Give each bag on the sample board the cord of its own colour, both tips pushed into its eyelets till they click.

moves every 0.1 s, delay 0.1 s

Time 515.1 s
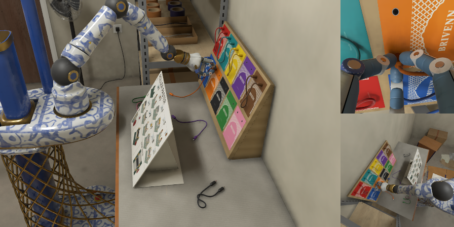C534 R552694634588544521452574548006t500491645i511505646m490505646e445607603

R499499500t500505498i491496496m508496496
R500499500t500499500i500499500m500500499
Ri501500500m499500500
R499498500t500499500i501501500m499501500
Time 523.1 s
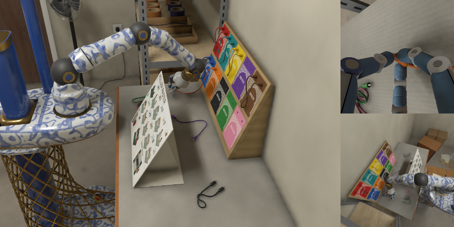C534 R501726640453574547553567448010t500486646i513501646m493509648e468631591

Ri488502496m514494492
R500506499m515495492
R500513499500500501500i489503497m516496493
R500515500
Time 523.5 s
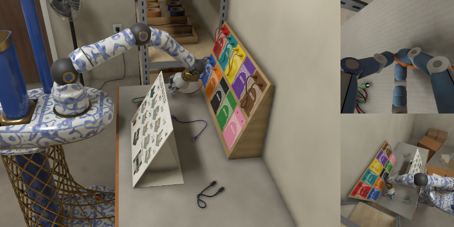C534 R501728640452574547553567448010t500486646i513501646m493510649e468632591

R500513500
R499508499
hold
R500503501m513499494
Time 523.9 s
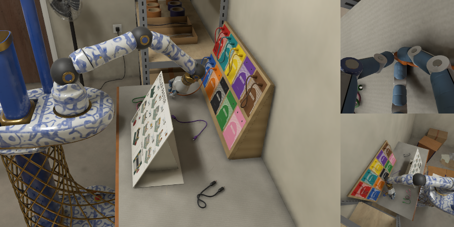C534 R501732640452574547553567448009t500486646i515500647m495508648e469636591

Ri486503496m512500495
hold
Rt500498501i491503498m509499496
Rt500494501i506503500m491505500
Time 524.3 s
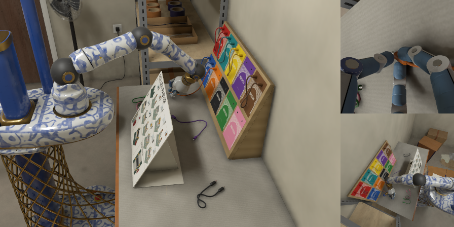C534 R501732640452574547553567448009t500486646i515501647m495507648e469636591

Ri508505500
R499502501t500497500i509505499m491506500
Ri505503500m490508501
Ri498499500m487511503
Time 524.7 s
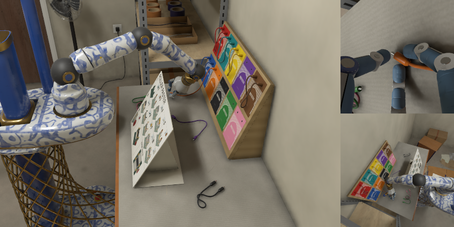C534 R501733640452574547553567448020t500481647i523505647m491508645e469637591

Ri495497501m484515506
Ri494497501m488514506
Ri497498500m494512505
Rm498511504
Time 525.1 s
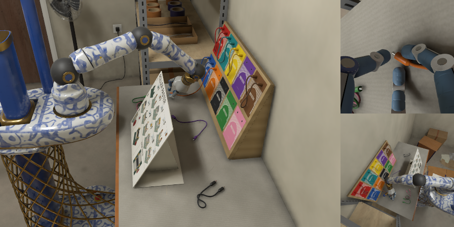C534 R501732640452574547553567448021t500481647i519503648m487510646e469637591

Rm502510503
Rm503510503
Rm504511503
Rm502512503
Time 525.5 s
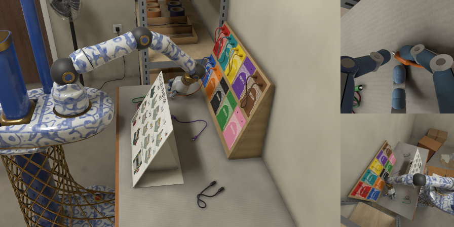C534 R501732640452574547552567448018t500481647i518502648m490509647e469636591

R501501500i498507499m492500500
R503495498m490501499
R506486495m489501499
R509473491499500500500m495500500
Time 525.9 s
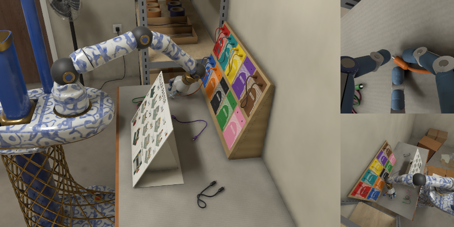C534 R502730639452574547552567448021t500481647i516508647m485509647e469636590

R510472489497500498500i500501500m499500500
R509483491493500492500m502500500
R506493494491500490500
R502498497
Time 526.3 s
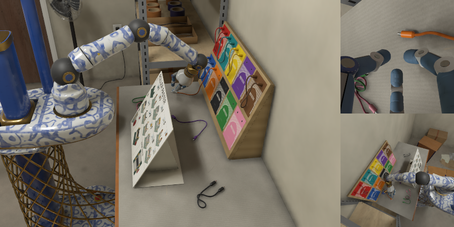C534 R506721635458581542557559443022t500481647i516509647m482510646e467628590

R501500499498500499500
hold
hold
hold
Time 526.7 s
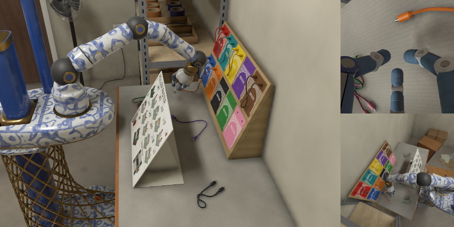C534 R506721634460583539559556441022t500481647i516509647m483510646e465626591

hold
hold
hold
hold
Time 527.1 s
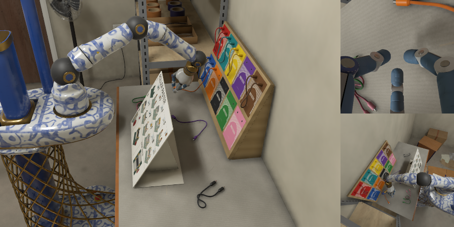C534 R506721634460583539559556441022t500481647i516509647m483510646e465626591

hold
hold
hold
hold
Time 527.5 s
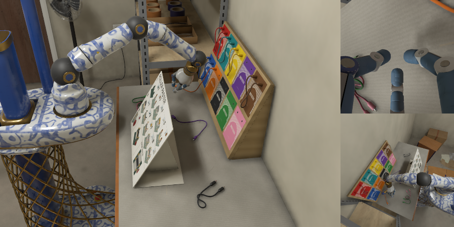C534 R506721634460583539559556441022t500481647i516509647m483510646e465626591

hold
hold
hold
hold
